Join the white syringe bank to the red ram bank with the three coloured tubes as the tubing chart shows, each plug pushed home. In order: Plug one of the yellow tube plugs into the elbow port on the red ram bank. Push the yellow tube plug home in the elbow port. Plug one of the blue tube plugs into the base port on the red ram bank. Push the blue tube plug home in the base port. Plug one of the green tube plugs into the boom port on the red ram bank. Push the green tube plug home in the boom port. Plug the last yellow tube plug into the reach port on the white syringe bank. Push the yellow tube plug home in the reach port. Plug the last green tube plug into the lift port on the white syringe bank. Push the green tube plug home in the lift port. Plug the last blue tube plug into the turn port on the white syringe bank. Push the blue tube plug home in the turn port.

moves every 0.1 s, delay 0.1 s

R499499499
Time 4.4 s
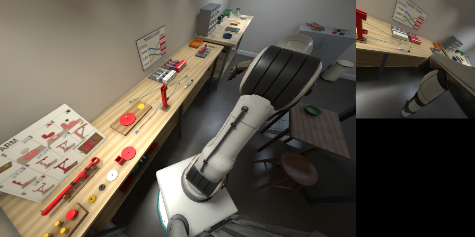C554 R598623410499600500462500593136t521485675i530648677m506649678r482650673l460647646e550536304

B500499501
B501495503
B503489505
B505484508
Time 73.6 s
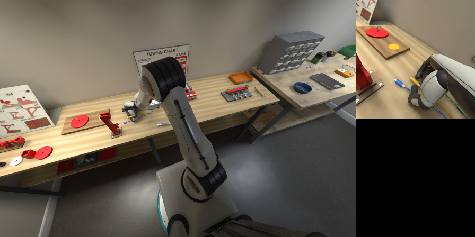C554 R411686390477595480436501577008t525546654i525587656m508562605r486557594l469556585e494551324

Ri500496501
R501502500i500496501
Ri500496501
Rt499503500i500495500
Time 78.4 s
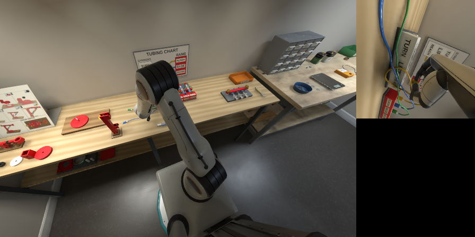C554 R479663431577530556441500581000t523551654i526579657m509564588r486561579l469559572e489554324

R502506500
R501504499
R501505499
R501504499
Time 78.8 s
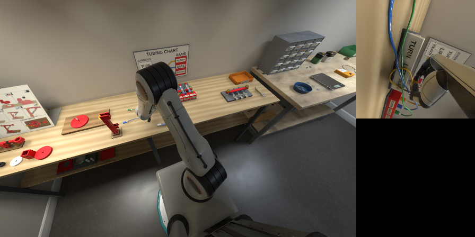C554 R479666431577530556441500581000t523551654i526579657m509564589r486561579l469559572e488556325

R501503499
R501502499
Rt502509497i502492496
R502501499t502510496i502490495
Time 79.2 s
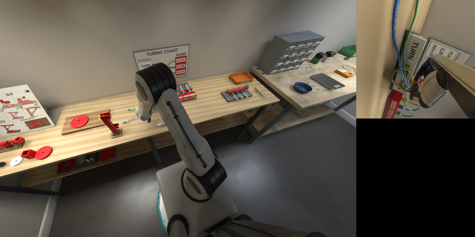C554 R479667431577530556441499581000t523551654i526579657m509564589r486561579l469559572e487556326

Rt502511495i502489494
Rt503512495i502488494
R502502499t503514493i503486492
R503503499
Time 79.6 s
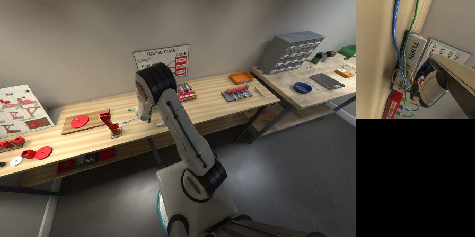C554 R479667431577530556441499581000t523552654i527579657m509564589r486561579l469559572e487557326

R504504498t503514494
R504505497
R504506497
R504507497
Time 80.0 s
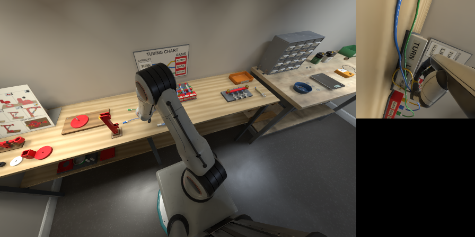C554 R479668431577530557441499581000t523553654i527579657m509564589r486561579l469559572e487557326

hold
hold
hold
R504503498t503511495i501487493m500500501r500500501l500500501
R504500498t502505497i500494496m500498507r500499502l501499502
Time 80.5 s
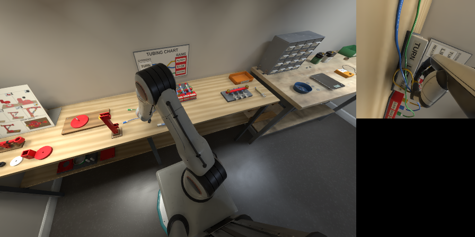C554 R479668431577530557441499581000t523553654i527580657m509564589r486561579l469559572e487557327

R503499498t502498500i499503499m499498512r500498507l501497506
R503497499t501496501i499505500m499501511r500497508l501497510
R504489501t501496501i499505500m500500503l501498509
R504482503t501501500i500499500m500500505r500498508l501499506
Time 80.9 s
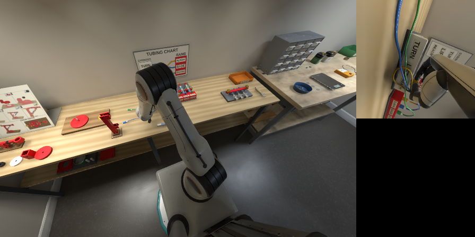C554 R480666431577530556441500581003t524549655i525585657m509563601r486558588l469556582e488556325

R503486502t501507498i501493498m500499502r500500503l501500500
R502496500t501511496i502489496m500500497r500501497l501501496
Rt500504501i500498501m500500502r500500502l500500501
R501501499t499497501i499501501
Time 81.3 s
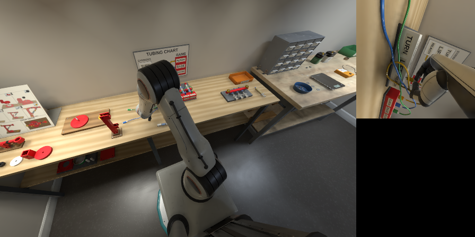C554 R481663432577530556441500581000t525555653i526579655m509562601r486558590l470556581e490554324

Rt500503499i500496499m500500502r500500502l500500501
Rt501509495i502489495m500500496r500500496l501501496
Rt502512495i503487494
Rm500500495r500500496l501501496
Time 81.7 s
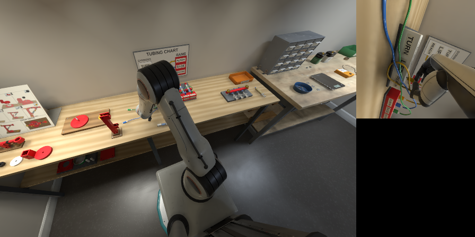C554 R481664432577530556441500581000t525556653i527578656m509562600r486557589l470556581e489554324

Rt502511495i502489494m500500496r500500496l501501497
R501501499t501511495i501488494m500500496r500501496l501501497
R500502498m500500496r500501496l500501497
R500504496m500500496r499501496l500501497
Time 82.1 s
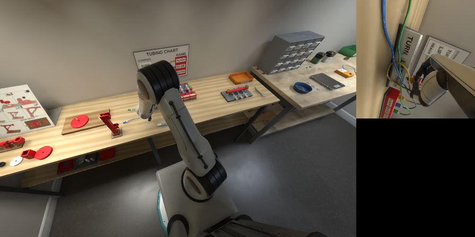C554 R480664432577530556441499581000t524556654i526577656m509562595r487558585l470558577e489554325

R501507496t502512495m500500496r499501496l500501497
R503510497t503512494m500501496r499501497l500501497
R504512498
R504513497m500502498r500502498
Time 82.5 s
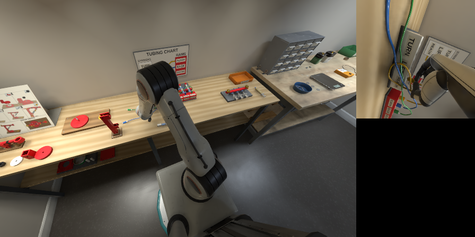C554 R480665431577529557441499581000t523556654i526578656m509563590r486559581l469559573e488555326

R503510496
R503509496t504511495
R503503498t503505497i501494496m500500503r500499502l501499502
R502499500t503495500i500503499m500496508r500498505l501497508
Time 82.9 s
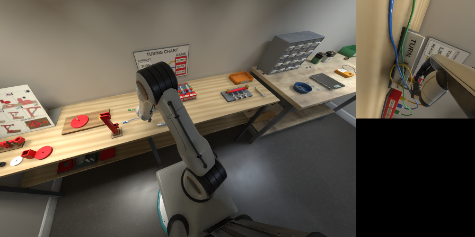C554 R480665431577530557441499581000t522556654i526578656m509564590r486560580l469559573e488555325

R502499501t502490501i499508500m500499510r500499509l501498506
Rt502490502i499509501m500499507r500499507l501498509
Rt500493501i499507501m500500504l500499506
Rt500498500i500502500m500500503r500500503l500499504
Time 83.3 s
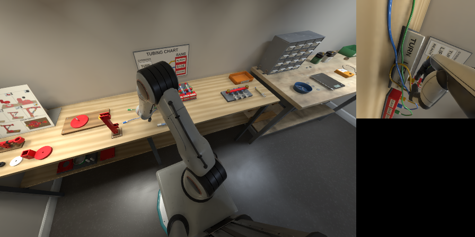C554 R480665431577530556441500581006t525547655i525586656m509562599r486558589l470556582e489555325

Rm500500503r500500503
Ri500499500m500500503
Rm499500503r500500502
R498495497t500496500i499504500m499501503r500499502
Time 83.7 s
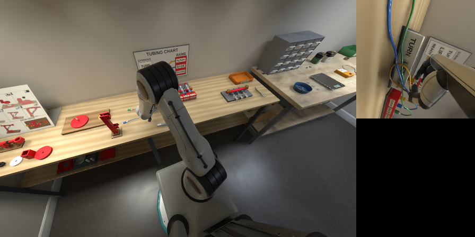C554 R480665431577530556441500581007t524546654i525587656m509561603r486558592l470555584e489555325

R493487493
R487479490500501502500
R483474488499502505500
R481474487497503508500
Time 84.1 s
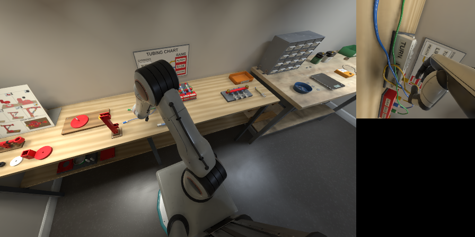C554 R476659428577531556442498581013t524542654i525591656m508562605r486557594l470555584e489552322

R482478488495504512500
R482482489495505516500
R481485490495506517500
R479488490495506517500
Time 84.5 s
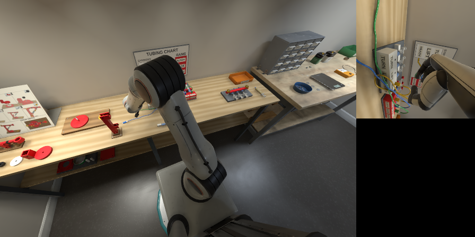C554 R466651422571552547449492586014t524542654i525591656m508562605r486557594l470555584e493544312

R478491490495506517500
R478494490494506517500
R477497491494506517500
R477499492495506517500
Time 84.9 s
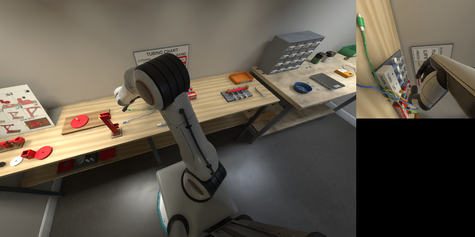C554 R456650418561570537458488590014t524542654i525591656m508562605r486557594l470555584e495542309

R477500492495505517500
R477501492495505517500
R477501491495506518500
R477502491495506517500
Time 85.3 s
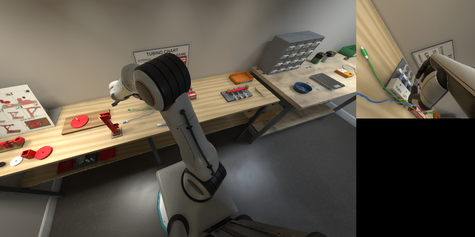C554 R444651414544586527470486594014t524542654i525591656m508562605r486557594l470555584e495542308

R477502492495505517500
R477503492495505517500
R478502492495505518500
R478504492495505517500
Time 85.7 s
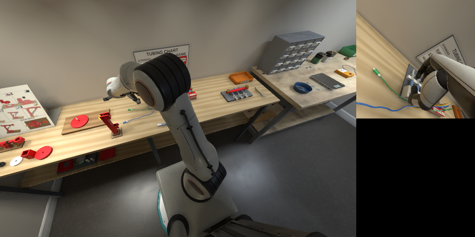C554 R431654409519597516483487598014t524542654i525591656m508562605r486557594l470555584e495541308

R479507492495505517500
R480511492494505517500
R482514493494505517500
R485518494495506518500
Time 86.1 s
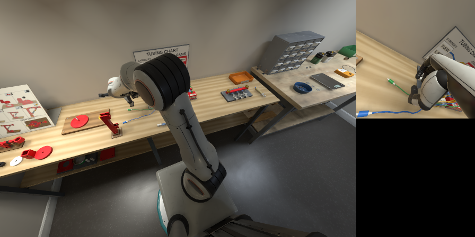C554 R420659406495600507493493600014t524542654i525591656m508562605r486557594l470555584e495542309

R489522495495506518500
R493525496496505516500
R497527498497504513500
R500527498498503509500
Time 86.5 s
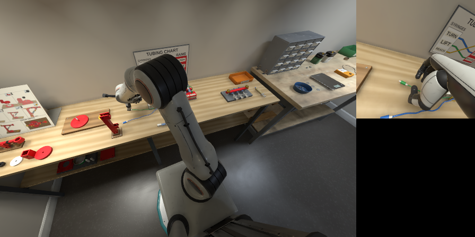C554 R414669404473596502502499600014t524542654i525591656m508562605r486557594l470555584e493545313

R502524499499501504500
R502516499
hold
hold
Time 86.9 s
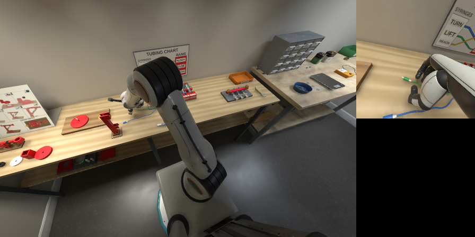C554 R414677404470595501503500600014t524542654i525591656m508562605r486557594l470555584e491547315

hold
hold
R493505505500502500500
R485510509500505500500
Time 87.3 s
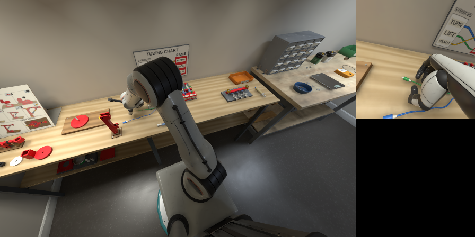C554 R413678405470595501504500600014t524542654i525591656m508562605r486557594l470555584e490548316

R483516509500506500500
R486516508501505501500
R493515504
R498512501
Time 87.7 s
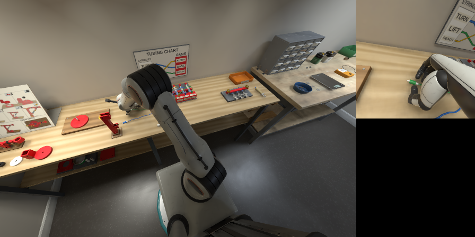C554 R407685408470595503511500599014t524542654i525592656m508562605r486557594l470555584e483555320

R501506499
hold
hold
Rt500504501i500498501
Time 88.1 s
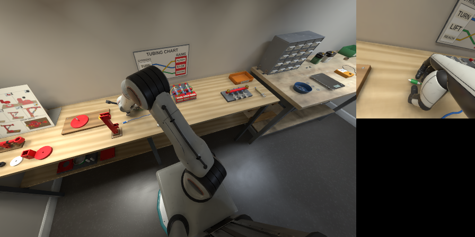C554 R406686408469595504511500599013t525542654i525591656m508562605r486557594l470555584e482556321

Rt500506501i501496501
hold
R501503499i500495500
Ri500495500
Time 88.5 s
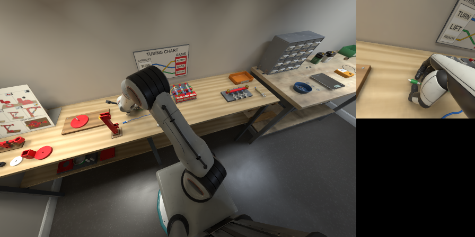C554 R406686408469595504511500599006t525548654i526588656m508562605r486557594l470555584e482556321

Ri500495500
Rt499502500i500495500
Ri500495500
Rt499503501
